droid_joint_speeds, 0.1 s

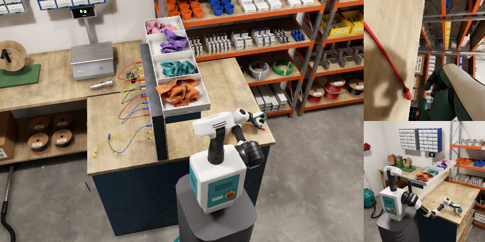R joints 24 19 63 -43 -81 29, 444 -547 41, -50 -54 -67, 69 -72 7, 7, tips 18 31 106, 18 63 108, 6 43 74, -10 40 66, -22 39 60. Torso joints 408. Base. Camera -789 384 1691, 65 -20 -73, -33 -94 -3

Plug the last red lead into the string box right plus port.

[0.04, -0.04, -0.20, -0.06, 0.04, 0.17, 0.92, 0.000, 0.000, 0.000, 0.000, 0.000, 0.000, 0.000, 0.000, 0.000, 0.000, 0.000, 0.000, 0.000, 0.000, 0.000, 0.000, 0.000, 0.000, 0.00]
